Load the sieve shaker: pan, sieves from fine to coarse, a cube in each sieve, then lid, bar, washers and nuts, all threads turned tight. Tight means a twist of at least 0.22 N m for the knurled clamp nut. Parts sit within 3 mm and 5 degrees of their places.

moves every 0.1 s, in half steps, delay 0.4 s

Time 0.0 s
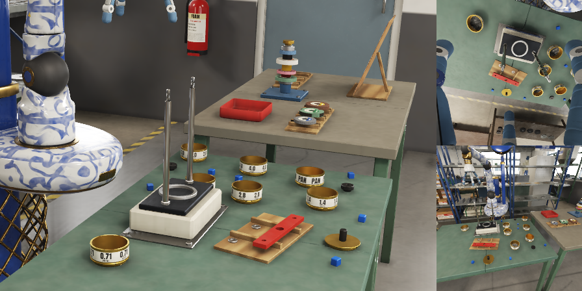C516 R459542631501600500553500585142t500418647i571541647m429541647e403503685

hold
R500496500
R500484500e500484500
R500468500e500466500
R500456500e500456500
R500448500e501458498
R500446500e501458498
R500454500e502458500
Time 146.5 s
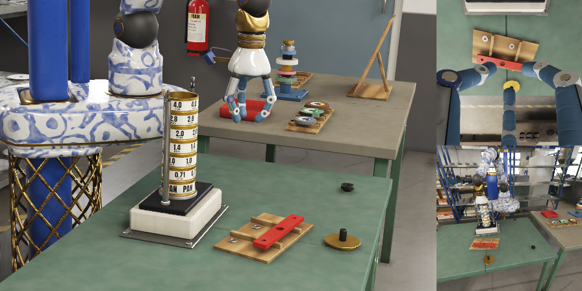C516 R522596634499600500573500568038t500473647i523513647m477514646e475485683

R579566480
R581564479
R583564479
R585564478
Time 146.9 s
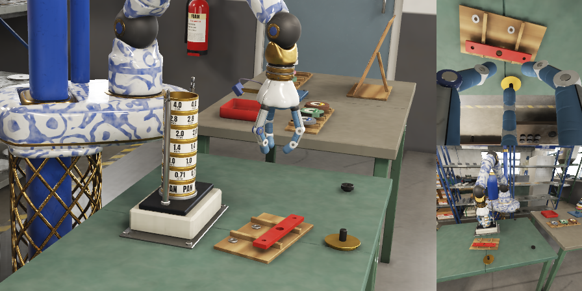C516 R537609631499600500573500568038t500473647i523513647m477514646e489497673

R583564477
R581564477
R575568479
R564570484
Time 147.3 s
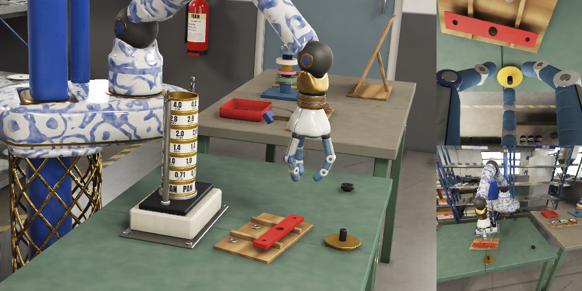C516 R556625626499600501573500568038t500473647i523513647m477514646e503512667

R542560487
R521546493
R507524496
R501508498
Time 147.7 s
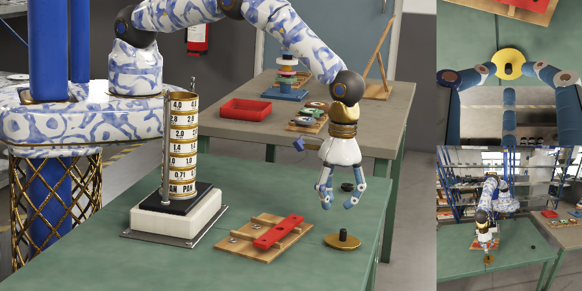C516 R571636623499600501573500568038t500473647i523513647m477514646e514535664

hold
hold
R500512498t500503500i497499500m502499500
R500526498t500505500i495497500m504498500
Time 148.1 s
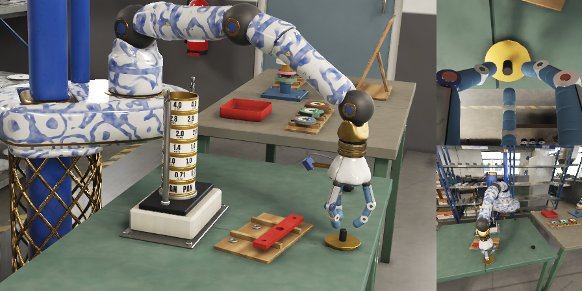C516 R577646621500600500573500568038t500473647i523513647m477514646e517549663

R498532499t500505500
R498528500t500505500i495497500m504497500
R500516500t500505500i495497500m504497500
Rt500505500i495497500m504497500
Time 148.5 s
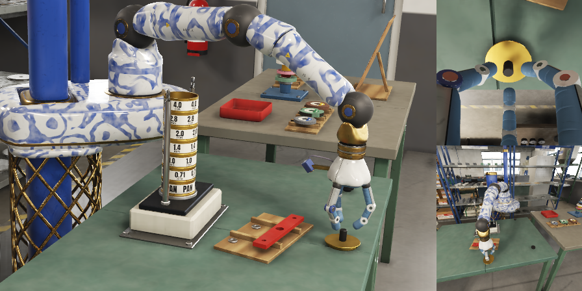C516 R577648621500600500573500569035t500474647i522513647m477513646e517549663

Rt500505500i495497500m504498500
Rt500505500i495497500m504498500
Rt500505500i495497500m504498500
Rt500503500i495497500m504498500
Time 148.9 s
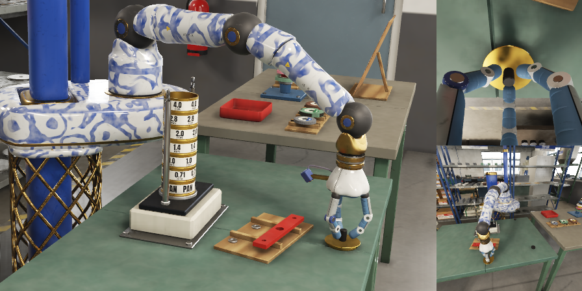C516 R577653621500600500573500568023t500481647i516509647m482510647e517554663

Ri497498498m502499499
Rt500506497i491495495m508496496
Rm508495496
Rt500502499i497499499m502499499
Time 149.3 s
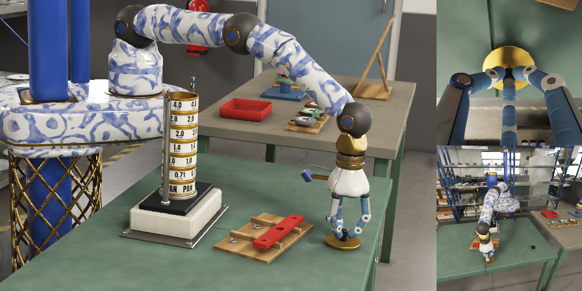C516 R577653621500600500573500568013t500486647i511507648m486508647e517554663

Rt500499501i501501501m499501501
Rt500498501i502501501m498501501
R500498500t500497500i502501500m498501500
R500486500t500497500i503501500m497501500
R500474500t500495500i506503500m495503500
R500468500t500491499i510506499m492505499
R500472500t500491499i510506499m493505499
R498484500i507504499m496502499
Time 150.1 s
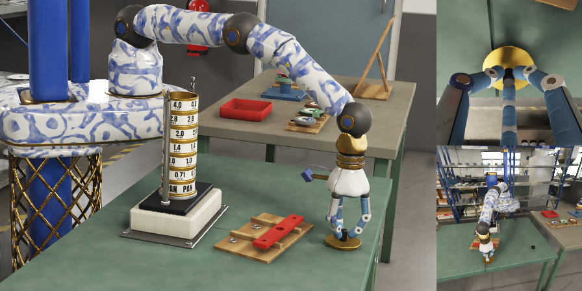C516 R577653621500600500573500569016t500484648i512507648m485509648e517554663

R500492500i503502500
R500498500
hold
R500502500t500503500i497498500m502499501
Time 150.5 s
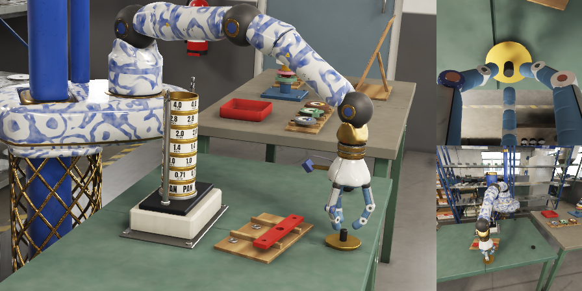C516 R577647621500600500573500568036t500474647i522513647m477513647e517549663

R502514500t500505500i495497500m504498501
R504526499t500505500i495497500m504498500
R502530500t500505500i495497500m505497500
R500526500t500505500i495497500m505497500
R500516500t500505500i495497500m505497500
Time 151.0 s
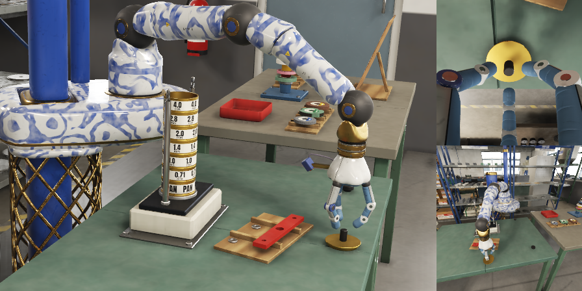C516 R577647621500600500573500568037t500474647i523513647m477513646e517549663

Rt500505500i495497500m505497500
Rt500505500i494497500m505497500
Rt500505500i494497500m505497500
Rt500500499i494497499m506497499
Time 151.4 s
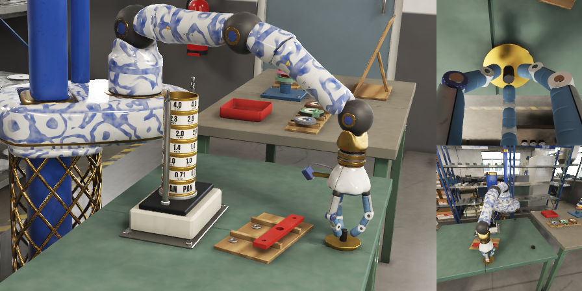C516 R577652621500600500573500569026t500479647i518510647m481511647e518554663

Rt500505498i493496496m507496496
Rt500510495i488493492m513493492
Rt500515492i483491488m517491488
R500496500t500513493m517491489
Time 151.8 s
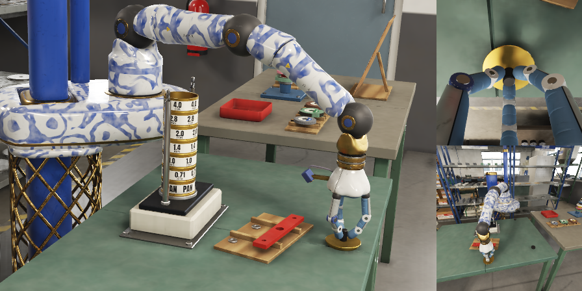C516 R577653621500600500573500569013t500485647i512507648m487508648e518555663

R500482500
R500468500
R500464500
R500466500500500502500
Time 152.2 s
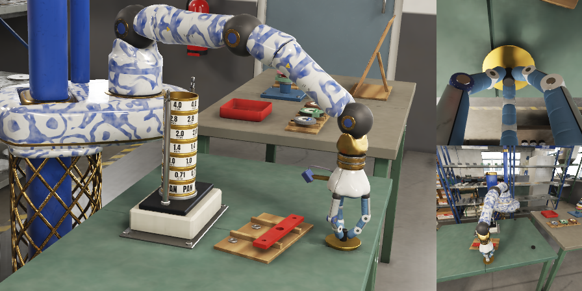C516 R577653621500600500573500569010t500487646i511506647m488507647e518555663

R500478500
hold
hold
R500500500
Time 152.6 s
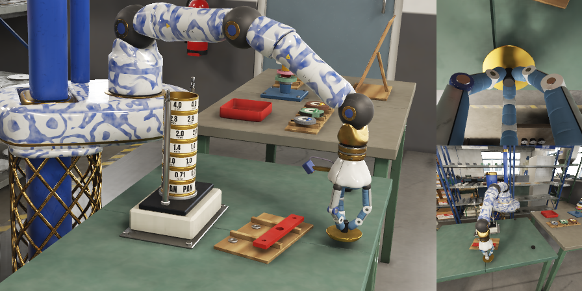C516 R577647621500600500573500568010t500487646i511506647m488507647e517550663

B500500501
B499502510
B497506526
B496510543
B494513557
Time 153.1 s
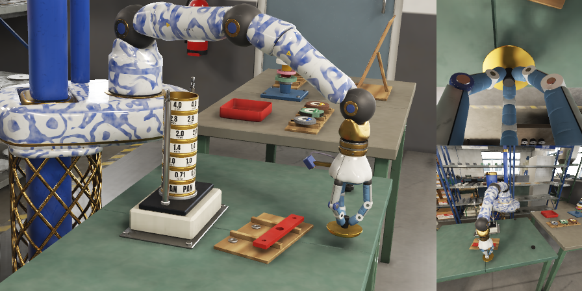C516 R578645621499600500573500569010t500487646i511506647m488507647e517549663

B493514563
B493514565
B494512559
B495510547
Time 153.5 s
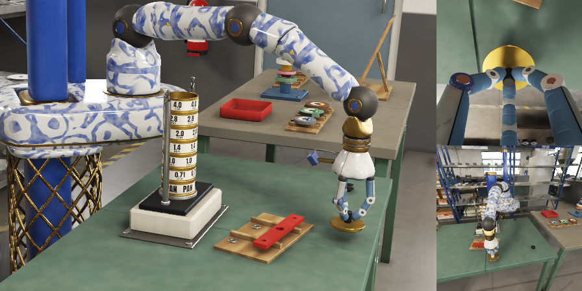C516 R582646632499600500568500573010t500487646i511506647m488507647e519549671

B497507531
hold
hold
hold
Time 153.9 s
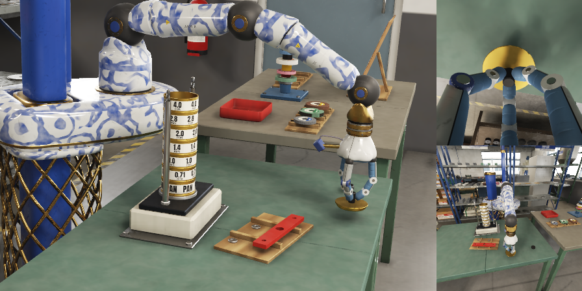C516 R589645665499600500554500584010t500487646i511506647m488507647e520549691

hold
Rm516490490
hold
hold
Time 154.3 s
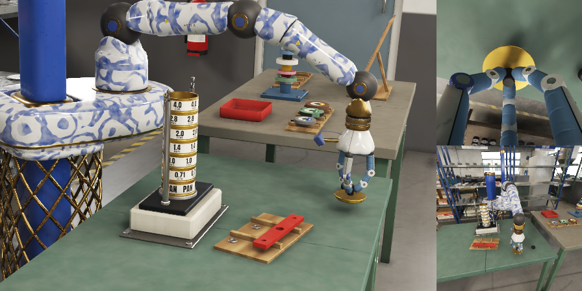C516 R590646674499600500549501587010t500487646i511506647m488507647e519549697

R493474498
R482448494500502500500
R458430490500504500500
R438426485500504500500
R425428480500506502500
